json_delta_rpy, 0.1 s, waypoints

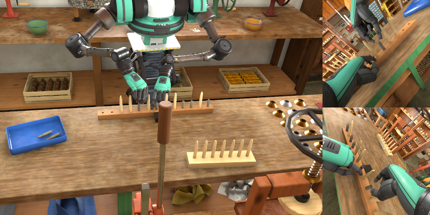R 514 -214 91, 0 0 -100, 84 55 0, 10, tips 15 29 125, 15 64 126, 7 43 74, -10 40 66, -21 39 59. L 461 -111 14, 22 -12 -97, -87 42 -25, 0, tips 32 -78 94, 30 -116 118, 5 -40 64, -10 -38 59, -22 -37 55. Base. Camera 1654 -501 913, -76 26 -59, 29 96 6

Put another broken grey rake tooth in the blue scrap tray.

{"right": {"position": {"x": 1.5, "y": -1.1, "z": -14.6}, "rotation": {"roll": 0.0, "pitch": 0.2, "yaw": -0.2}, "grip": 0.06, "thumb": {"thumb_x": 0.0, "thumb_y": 3.0, "thumb_z": 0.0}, "index": {"index_x": 0.8, "index_y": -3.9, "index_z": -0.1}, "middle": {"middle_x": -0.1, "middle_y": -0.1, "middle_z": -0.2}, "ring": {"ring_x": -0.1, "ring_y": 0.6, "ring_z": -0.9}, "little": {"little_x": 0.1, "little_y": 0.0, "little_z": -0.2}}, "left": {"position": {"x": -4.5, "y": 3.4, "z": -18.9}, "rotation": {"roll": 2.8, "pitch": 3.4, "yaw": -1.0}, "thumb": {"thumb_x": 0.4, "thumb_y": -0.1, "thumb_z": 0.9}, "index": {"index_x": -1.9, "index_y": 34.2, "index_z": 8.1}, "middle": {"middle_x": 0.0, "middle_y": 0.0, "middle_z": -0.1}, "ring": {"ring_x": 0.0, "ring_y": 0.0, "ring_z": -0.1}, "little": {"little_x": 0.1, "little_y": 0.0, "little_z": -0.1}}, "base": {"forward": 0.2, "left": 0.2, "turn_left": 0.0}}
